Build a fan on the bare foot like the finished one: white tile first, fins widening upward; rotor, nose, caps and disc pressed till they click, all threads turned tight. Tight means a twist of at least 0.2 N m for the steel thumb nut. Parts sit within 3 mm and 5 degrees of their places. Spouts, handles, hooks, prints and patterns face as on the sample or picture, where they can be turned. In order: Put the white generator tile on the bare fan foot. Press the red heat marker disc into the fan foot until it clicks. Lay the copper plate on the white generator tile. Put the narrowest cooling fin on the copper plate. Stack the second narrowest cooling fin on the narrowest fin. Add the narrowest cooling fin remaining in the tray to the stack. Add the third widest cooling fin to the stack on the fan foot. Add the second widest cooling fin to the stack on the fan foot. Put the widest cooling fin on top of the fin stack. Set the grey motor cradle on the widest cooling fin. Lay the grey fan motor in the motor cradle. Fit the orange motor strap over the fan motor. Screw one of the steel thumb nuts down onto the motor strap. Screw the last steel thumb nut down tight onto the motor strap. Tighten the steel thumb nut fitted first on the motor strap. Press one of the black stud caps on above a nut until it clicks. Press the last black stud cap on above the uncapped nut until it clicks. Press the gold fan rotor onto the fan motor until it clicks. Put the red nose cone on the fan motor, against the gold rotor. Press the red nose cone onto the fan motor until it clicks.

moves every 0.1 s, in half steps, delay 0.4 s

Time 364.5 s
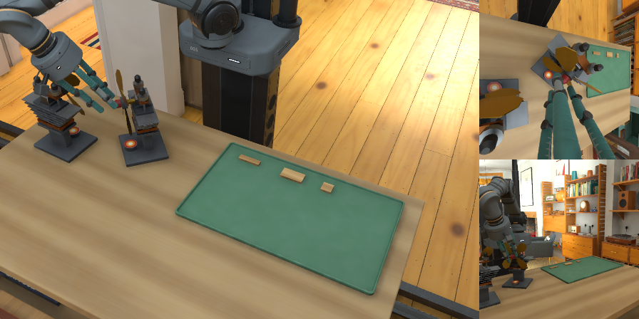C542 R420680503549586518580448531036e434602517

R525384498466440511540
R535388497466434511540
R538400500470432512540
R544422501476440512540
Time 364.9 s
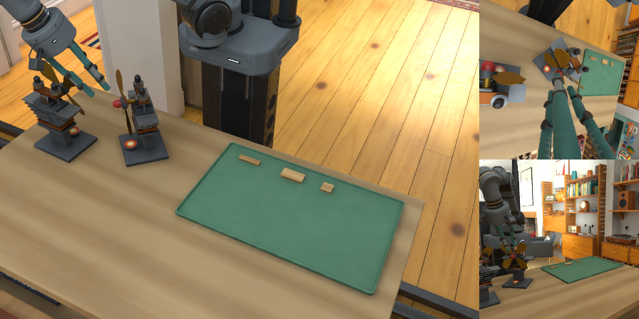C542 R419664502542590516574457551039e437594519

R548448501482448511540
R548488501486452510540
R542530503488454510537
R532574503486448512500
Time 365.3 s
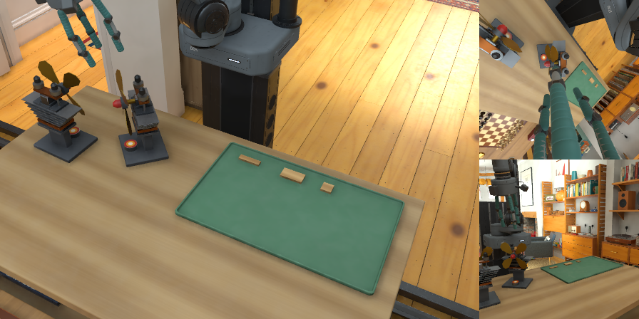C542 R428639501523597509538483591076e457577530

R520602501485440516500
R512608500489446517500
R504602499492456515500
R500584500495472509500
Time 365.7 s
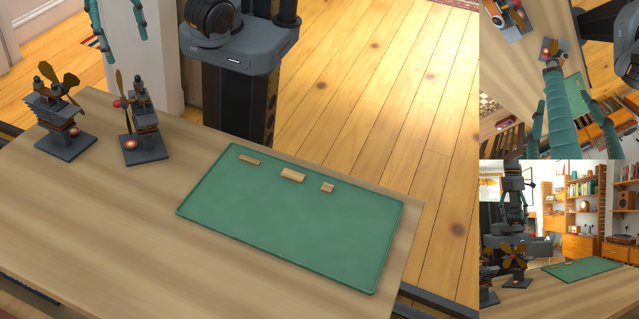C542 R437645502512599505501495600112e473572536

R498564502497486506500e504506486
R498544502499494504500
R502526500500498502500
R500510500
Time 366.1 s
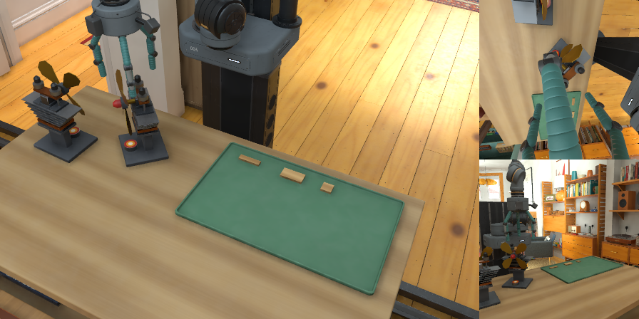C542 R439665501502600501469500595122e480572537

hold
hold
R500500500
hold
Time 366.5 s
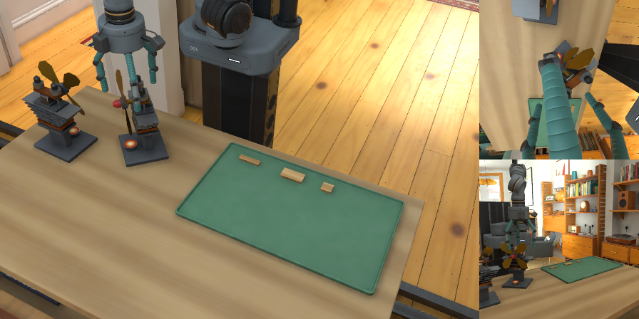C542 R438674501500600500465500594122e479573535

hold
hold
hold
R500502498
R498506498
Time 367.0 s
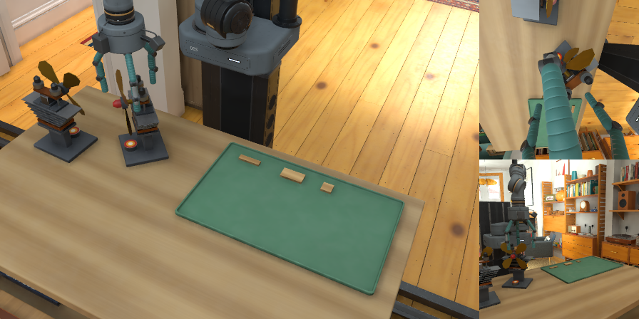C542 R438674502500600500465500594122e479573535

R499510496
R498512498
R498512498
R500510500
R500510500
R500510500
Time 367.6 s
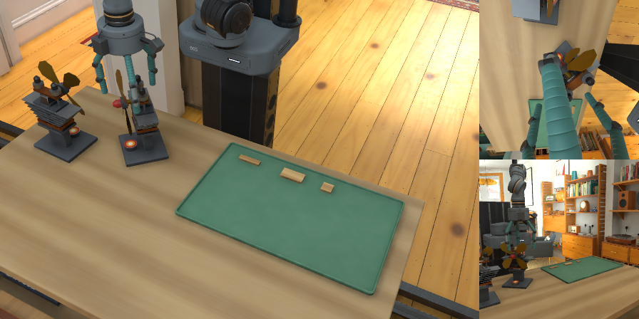C542 R438675501500600500465500594122e479573534

R500510500
R500512500
R500512500
R500512500
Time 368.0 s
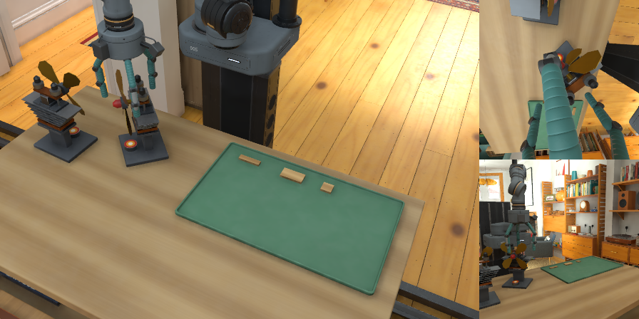C542 R438677501500600500465500594122e478574533

R500510500
R500510500
R500510500
R500512500
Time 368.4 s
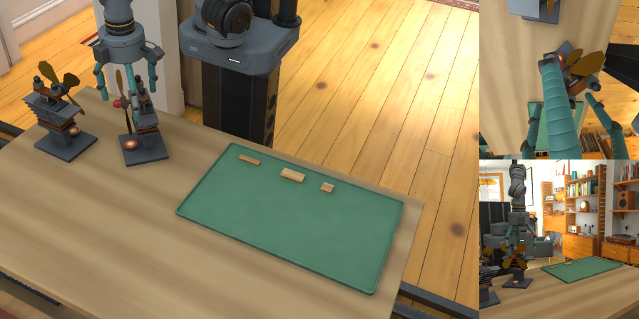C542 R438680501500600500465500594122e477574532

R500508500
hold
hold
R500500500500502500466
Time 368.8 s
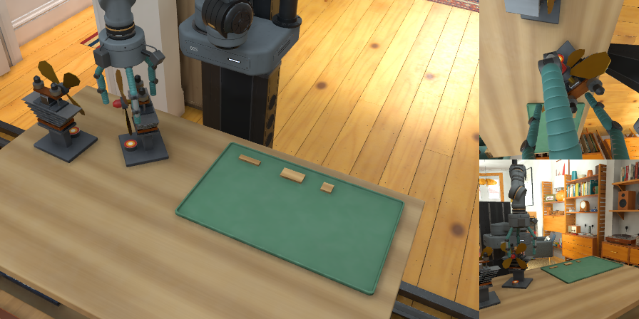C542 R438683501500600500465500594122e476575531

hold
hold
hold
hold
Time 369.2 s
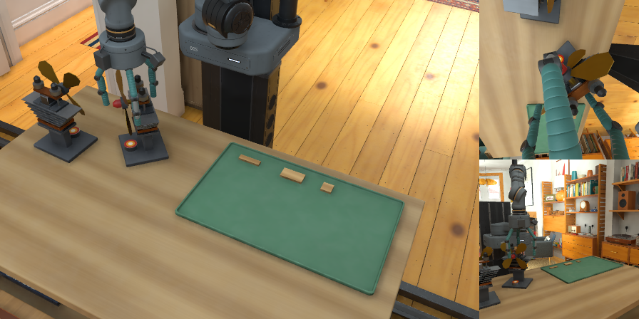C542 R438683501500600500465500594121e475575531

hold
hold
hold
hold
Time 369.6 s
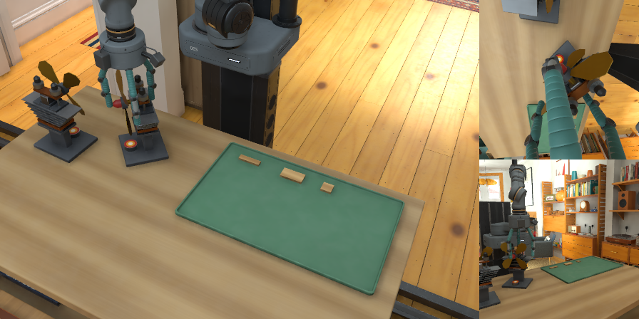C542 R438683501500600500466500594105e476575531

R498502498500500500517
hold
R498500500500498500500
hold
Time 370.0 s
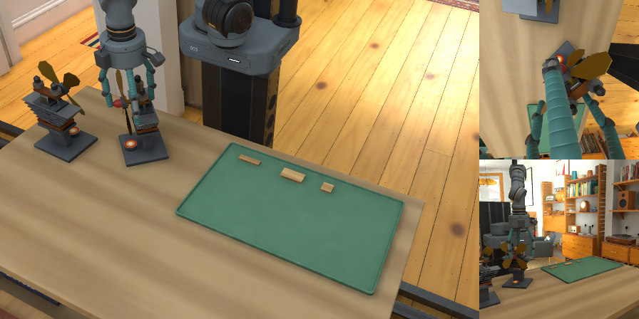C542 R438683501500600500466500594104e476575531

R502496500
hold
hold
hold
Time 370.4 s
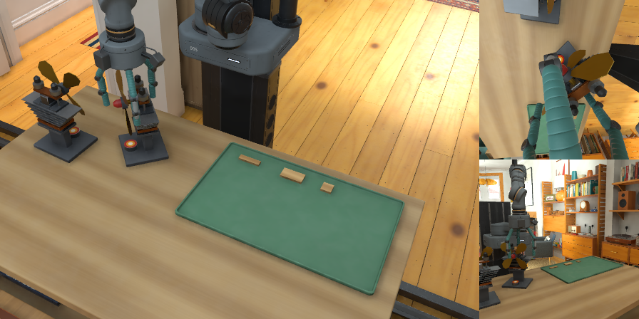C542 R438683501499600500465500594122e476575531

R500488502
R500474502
R500450500
R500432498
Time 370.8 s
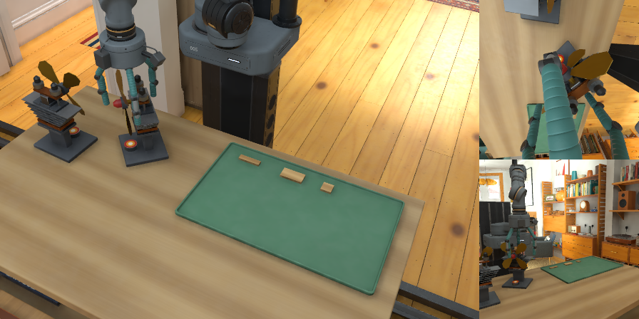C542 R438683501500600500465500594121e476575531

R500422498
R500424500
R500436500
R500450500
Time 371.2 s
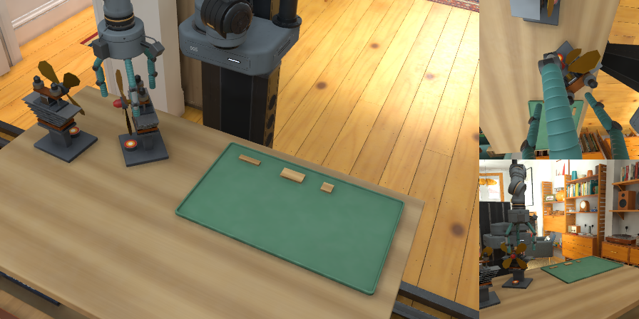C542 R438672501499600500465500594121e480573535

R500466500
R500480500500500498500
R498492500
hold
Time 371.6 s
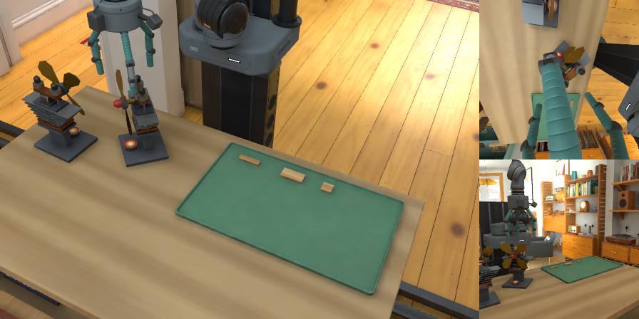C542 R438659501499600500465500594121e482572538

hold
hold
hold
hold
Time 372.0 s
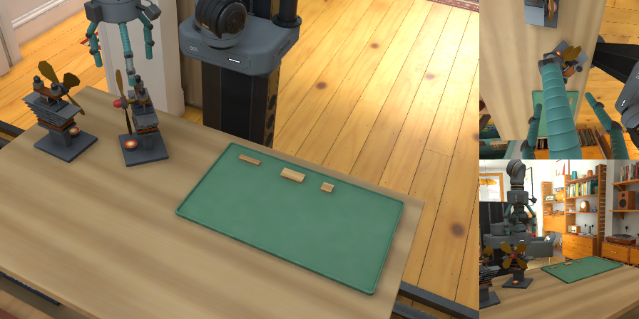C542 R438655501500600500465500594121e482571539

hold
hold
hold
hold
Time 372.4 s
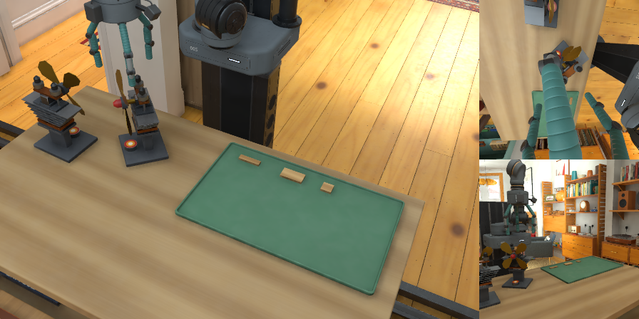C542 R438655501500600500465500594121e482571539

hold
hold
hold
hold
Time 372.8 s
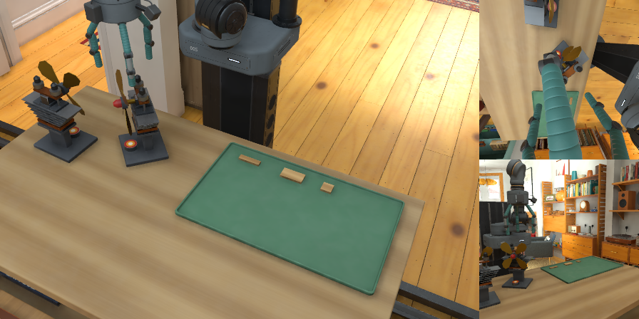C542 R438655501500600500465500594121e482571539

done
